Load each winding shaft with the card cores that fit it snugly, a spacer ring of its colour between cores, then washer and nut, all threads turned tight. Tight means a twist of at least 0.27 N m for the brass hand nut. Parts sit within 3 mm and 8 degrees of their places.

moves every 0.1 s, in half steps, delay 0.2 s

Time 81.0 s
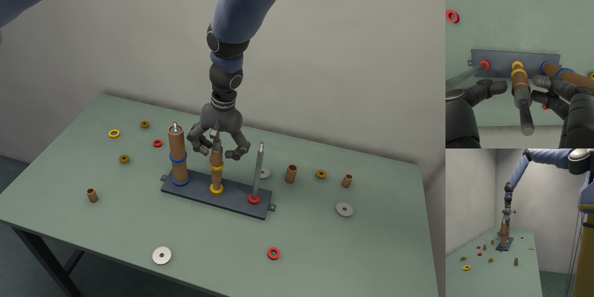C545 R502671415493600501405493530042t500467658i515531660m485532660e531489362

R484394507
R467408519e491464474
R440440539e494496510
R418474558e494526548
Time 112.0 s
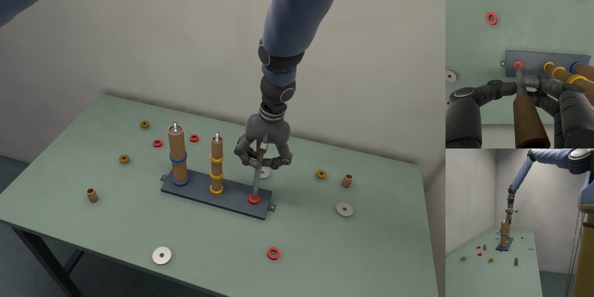C545 R531672406495600503405494530004t500484656i515510658m485511658e535487350

R494498500t500499500i500501500m500501500
R496496500t500498500i500503500m500503500
R496496500t500497500i500504500m500504500
Rt500496500i500505500m500505500
R496492498t500489503i500514501m500512501
R498478498t500487504i500512502m500511502
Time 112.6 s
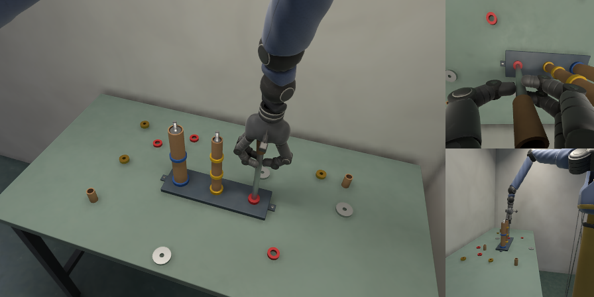C545 R531672406495600503405494530008t500482656i515512658m485513658e535487350

R500466498t500493502m500509502e499490488
R500456500t500499500e499484482
R496452500t500502500
R498450498t500502500
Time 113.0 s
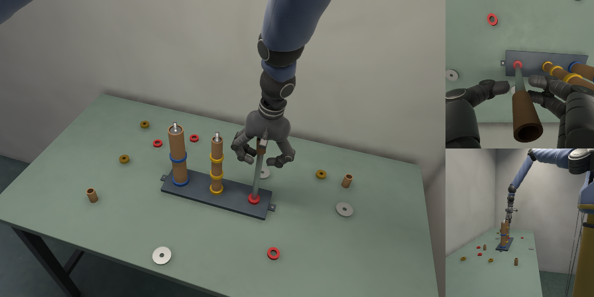C545 R531669406495600503405495530032t500470659i515524659m485524659e534485348

R498452500
R500456500i500501500
R498464500
R496478498
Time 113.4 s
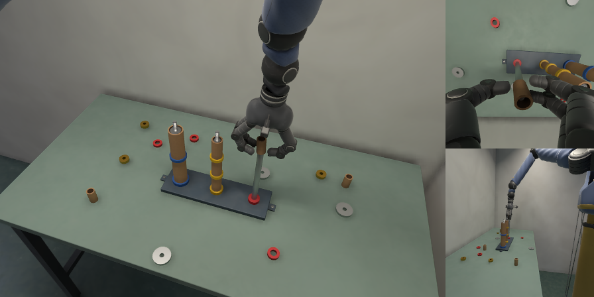C545 R531659406495600503405494530031t500472658i515525660m485525660e533478343

hold
hold
hold
R498498500
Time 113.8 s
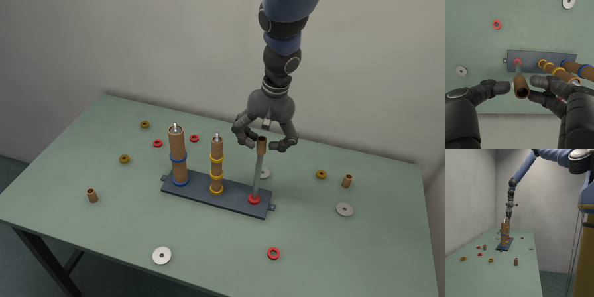C545 R531654406495600503405494530031t500473658i515526660m485525660e532475341

Rt500504500i500496500m500496500
Rt500505500i500495500
Rm500496500
Rt500503500i500495500m500496500
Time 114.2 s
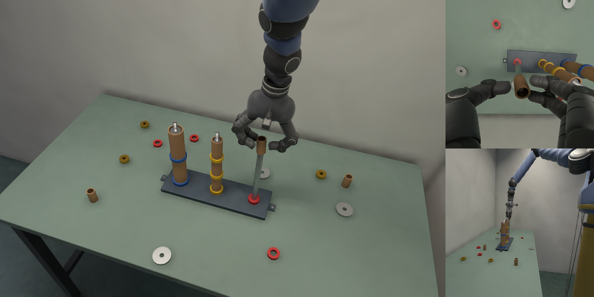C545 R531655406495600503405494530028t500474658i515525660m485524660e532475341

Rt500502500i500495500m500496500
Rt500503500i500495500m500496500
Rt500503500i500495500m500496500
Rt500499500i500500499m500500501
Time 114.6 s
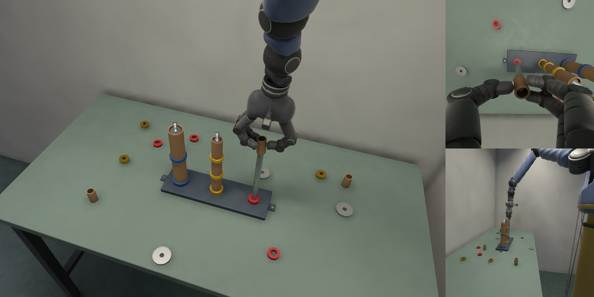C545 R531654406495600503405494530019t500478658i515519660m485519660e532475341

Rt500502498i500498499m500498499
Rt500506496i500496497m500496497
Rt500508496i500494497m500494497
Ri500494497m500494497
Rt500508497i500493498m500493498
Ri500492497
hold
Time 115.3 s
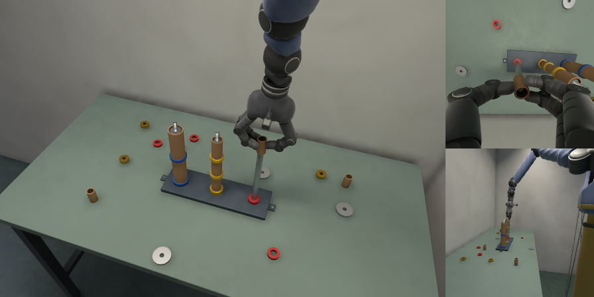C545 R531655406495600503405494530015t500480658i515517660m485517659e532475341

Rm500493497
hold
R498496500
R498494500
R498492500
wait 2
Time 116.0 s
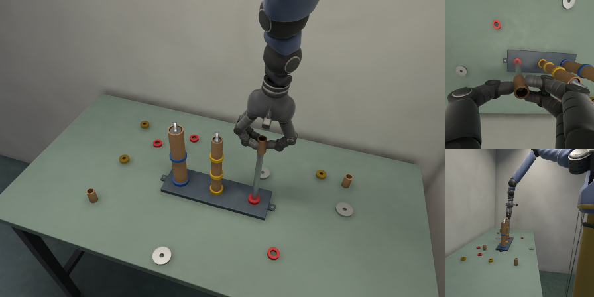C545 R531654406495600503405494530015t500480658i515517660m485517660e532475341

R498496498
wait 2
R498498500504500504500
R498498498506500508500
R500498498506500508500
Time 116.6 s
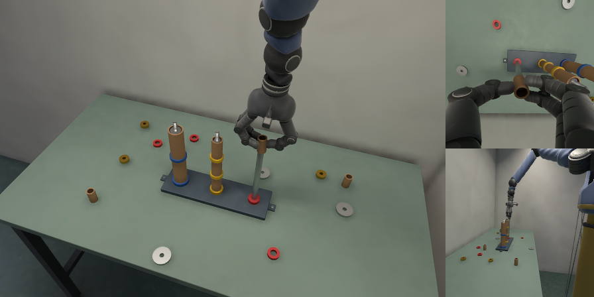C545 R531654406495600503405494530015t500480658i515517660m485517660e532474340

R500500496
R498502500
R498504500
R498506500
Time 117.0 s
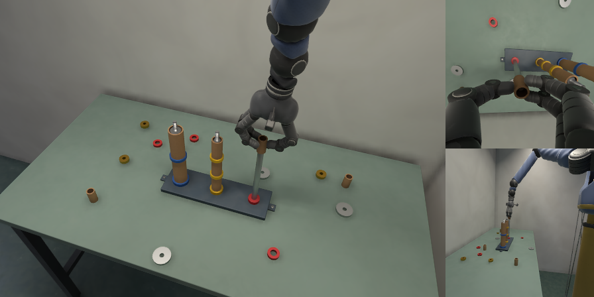C545 R531654406490599506405489530015t500480658i515517660m485517660e533475337

R498508500
R498510498
R498514498
R498516500
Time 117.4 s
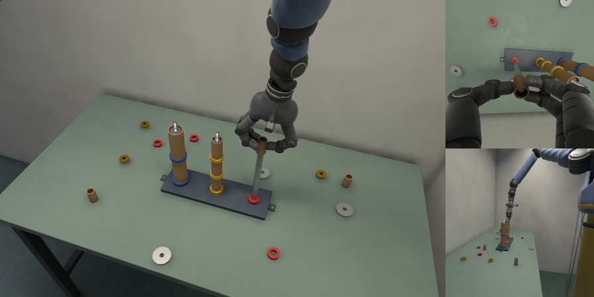C545 R531655406490599506405489530015t500480658i515517660m485517660e533476338

R498514500
R498508500
hold
hold
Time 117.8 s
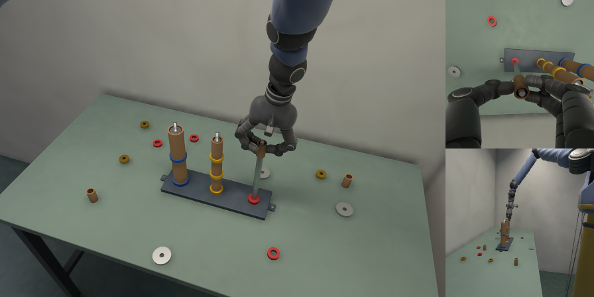C545 R531658406490599506405489530015t500480658i515517660m485517660e534478339

hold
R498518500
R496536500
R496550500
R496554500
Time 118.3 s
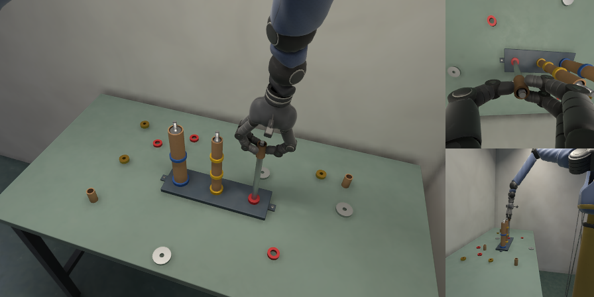C545 R531660406490599506405489530015t500480658i515517660m485517660e534479340

R498552500500500498500
R496544500e509544528
R498526500
hold
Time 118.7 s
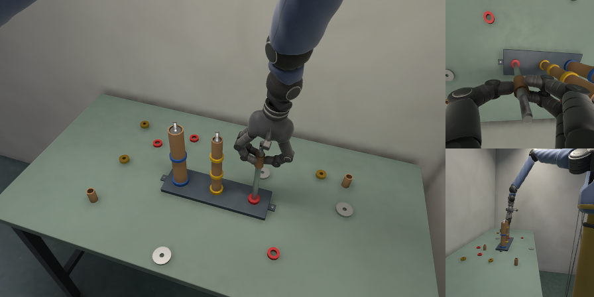C545 R531670406491599506405489530015t500480658i515517660m485517660e536486345

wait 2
Rt500504498i500496498m500496498
R496498500t500501500i500499500m500499500
Rt500498500i500502500m500502500
Rt500497500i500503500m500503500
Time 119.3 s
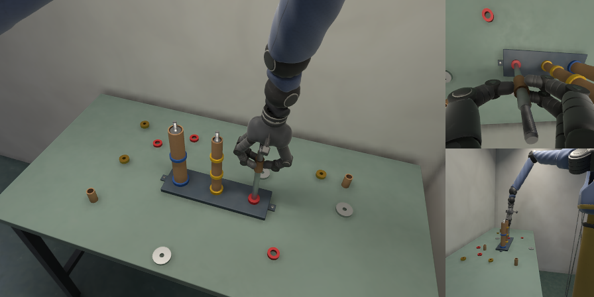C545 R531673406491599506405490530015t500480658i515517660m485517660e537489346

R498496498t500496500i500505500m500504500
R498492498t500492500i500510500m500509500
R498472498t500492500i500510500m500509500
R496446500t500495500i500507500
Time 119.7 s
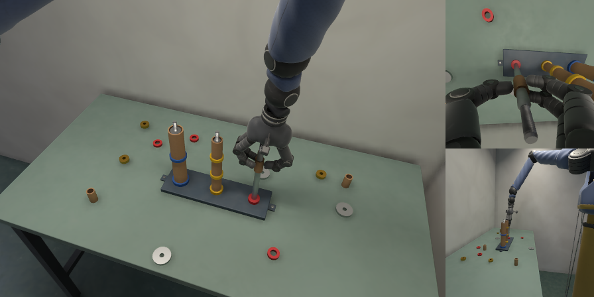C545 R531673406491599506405490530022t500476658i515520660m485520660e537489346

R498414500
R500394496
R503392480498500500500e480434451
R506410464498500498500e482442451
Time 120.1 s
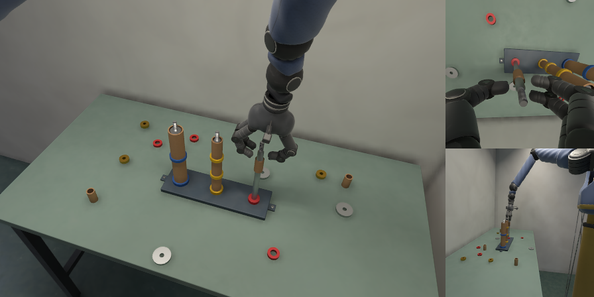C545 R531660406492599506405490530036t500470658i515529660m485528660e535482342

R513464437496500498500
R520522417496500496500
R522566417496500496500
R519586427
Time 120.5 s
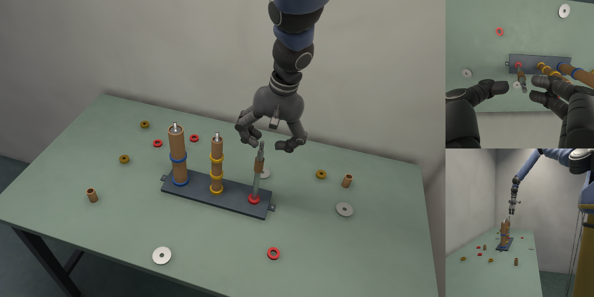C545 R533648396493600505405492530036t500470658i515529660m485528660e531468331

R513596437496500498500
R511600441496500496500e531576531
R510598446
R508598446498500496500
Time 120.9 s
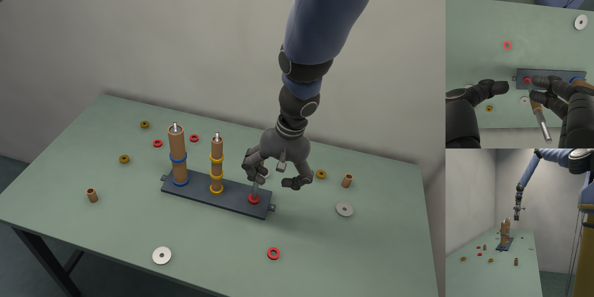C545 R538666382494600502405494530036t500470658i515529660m485528660e535477332

R510600446498500496500
R510602450498500496500
R510602452498500496500e520594539
R508598458498500496500e516594539
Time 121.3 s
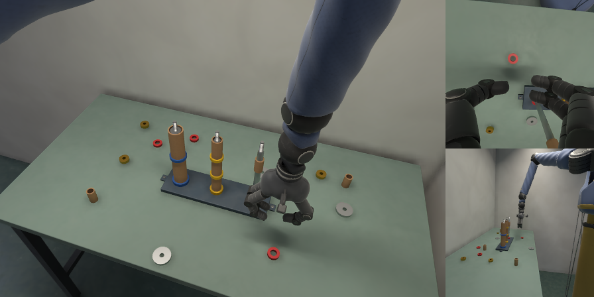C545 R540687370496600501405496530036t500470658i515529660m485528660e541492337

R505580468e511580532
R501558482
R500528492
hold
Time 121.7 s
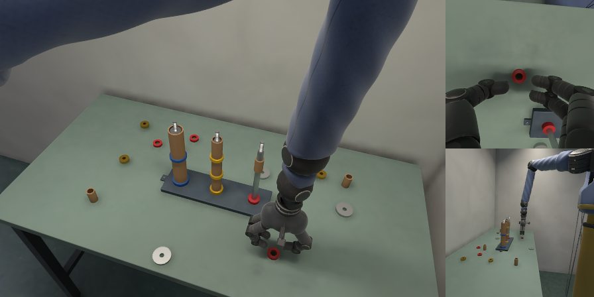C545 R542707363498600500405498530036t500470658i515529660m485528660e544509344

R498496498
hold
R498498500
R498502500
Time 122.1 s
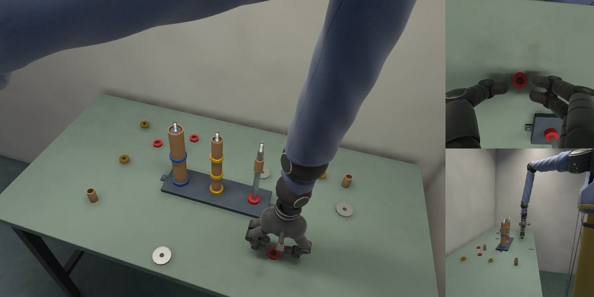C545 R542709362498600500405498530036t500470658i515529660m485528660e544513345

R498508500
R500508502e504522500
R500506504500500498500e518528455
R500506502e530540409
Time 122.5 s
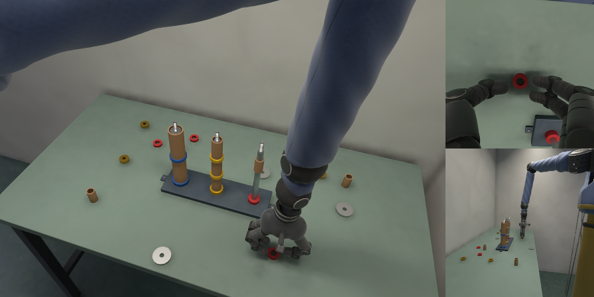C545 R542711362498600500405498530036t500470658i515529660m485528660e544514346

R496512496500502500500e531554395
R496518494e522558419
R496520498e515556441
R496522502e512556449
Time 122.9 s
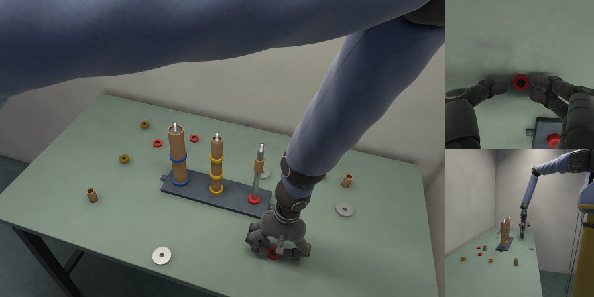C545 R543713362498600500405498531036t500470658i515529660m485528660e549520330

R496516500e508548460
R498508498e503530482
Re502512496
hold
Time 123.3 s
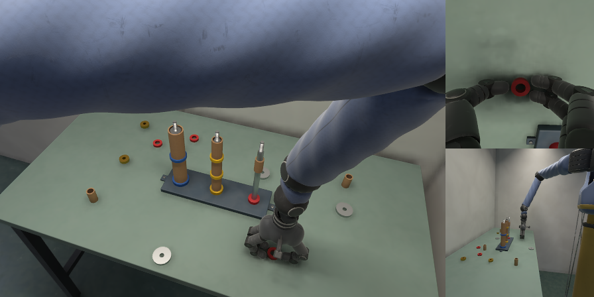C545 R542718363498600500405498531036t500470658i515529660m485528660e552530318

Rt500500501
hold
hold
Rt500503501i500498501m500498501
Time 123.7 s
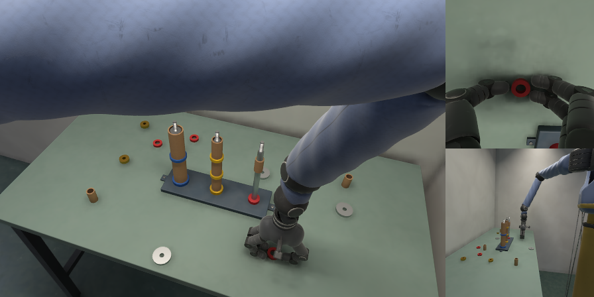C545 R542718362498600500405498531036t500470658i515529660m485528660e552531316

R498500500t500505500i500495500m500496500
Rm500495500
Ri500495500m500495500
Rt500497500i500495500m500500501
Ri500495500m500501500
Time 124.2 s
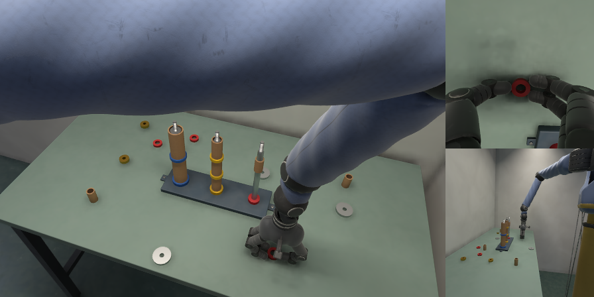C545 R542718362499600500405499531028t500474658i515525660m485525660e552531316

Ri500495500
Ri500495500
Rt500501500i500501500m500500501
R498496500t500503500i500501500m500498500
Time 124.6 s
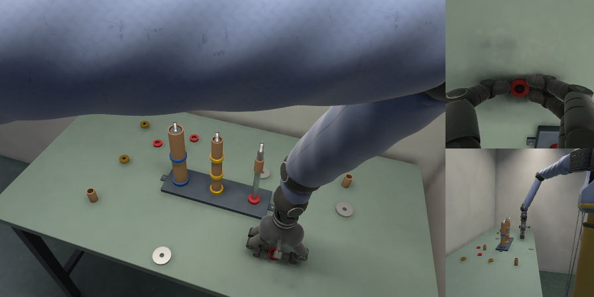C545 R542718362498600500405498531028t500472657i515520660m485525659e552531316

R498476502t500505499i500500499m500496499
R496450506i500498499m500497499
R493418516i500496499m500497499e494442498
R489398530t500503499e492434494
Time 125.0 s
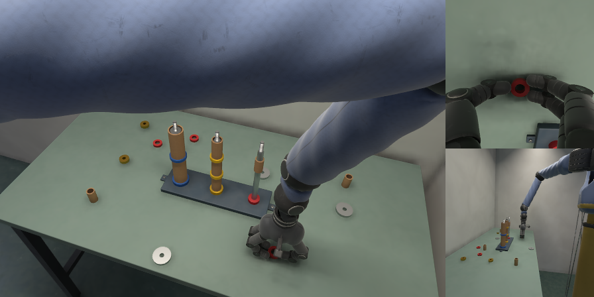C545 R542715363498600500405499531026t500474658i515520660m485524660e552530316

R488390541t500504499m500497499e488430501
R486390545e486428505
R484394547i500496498m500496499e486436503
R486394551e486440501
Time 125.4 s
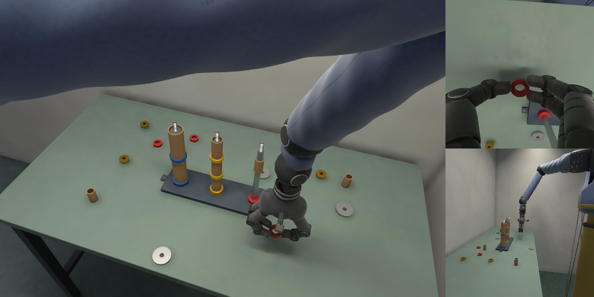C545 R541695369499600500405499531025t500474658i515520660m485523659e550515314

R486394551500500500500e484442503
R484394549e482444505
R484394551e482446505
R484394553e482450507
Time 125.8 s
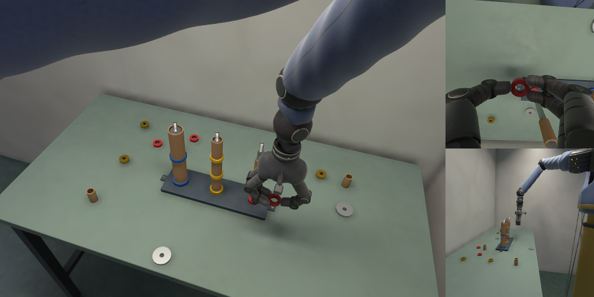C545 R538674379499600500405499531025t500474658i515520660m485523660e547500313

R482398557e483456513
R481404565e485466521
R475424579500500500500e490482542
R474448587e495498560
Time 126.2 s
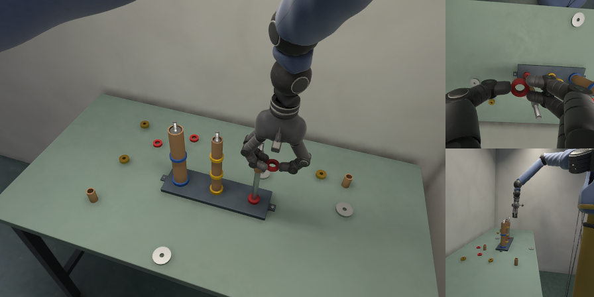C545 R535653390499600500405499531025t500474658i515520660m485523660e543488313

R479488569e501520562
R486518543
R493522516
hold
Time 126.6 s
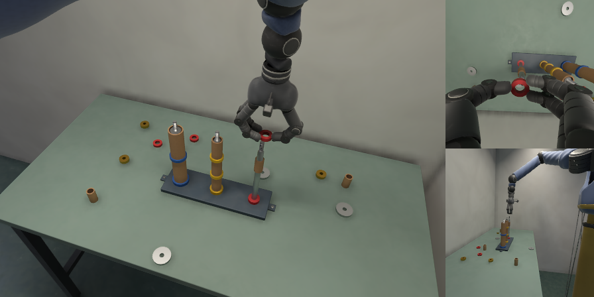C545 R532646405499600499405499531025t500474658i515520660m485523660e541485321

R498496498500500498500
hold
hold
R498500500
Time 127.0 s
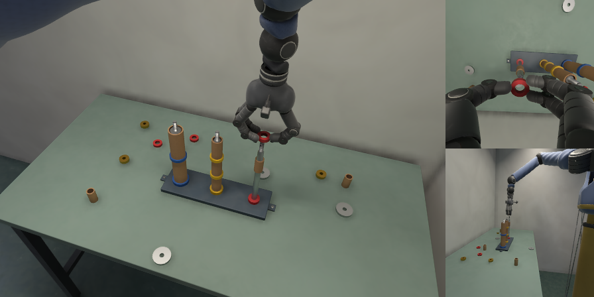C545 R531648406499600499405500531025t500474658i515520660m485523660e541487324

hold
hold
R498498500
hold
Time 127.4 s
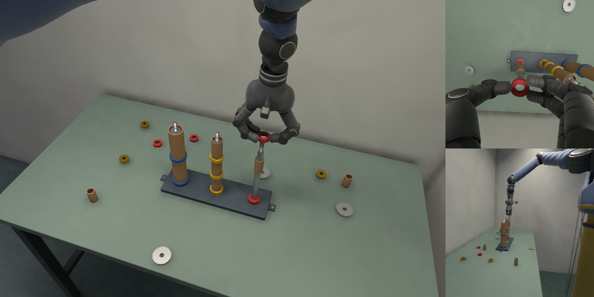C545 R531648406499600499405500531025t500474658i515520660m485523660e541488324

hold
R496506498
R494516496498500498500
R494522496
R496524500
R496524500
